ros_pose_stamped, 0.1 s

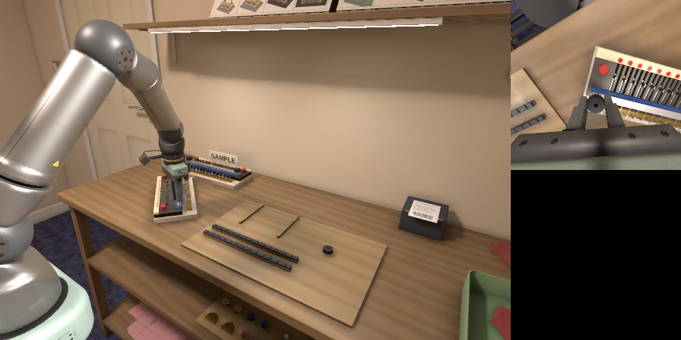R 520 80 884, 0 0 -100, 37 93 0, 26. Base. Camera -74 -625 1343, 77 51 -38, 56 -83 0
pose: {position: {x: 0.5205, y: 0.0799, z: 0.8842}, orientation: {x: 0.191, y: 0.982, z: 0.000, w: 0.000}}
gripper: {position: 0.0258}
base: {forward: 0.0000, left: 0.0000, turn_left: 0.000}

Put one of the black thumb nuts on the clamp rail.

pose: {position: {x: 0.5203, y: 0.0799, z: 0.8783}, orientation: {x: 0.191, y: 0.982, z: 0.000, w: 0.001}}
gripper: {position: 0.0015}
base: {forward: 0.0000, left: -0.0002, turn_left: 0.000}
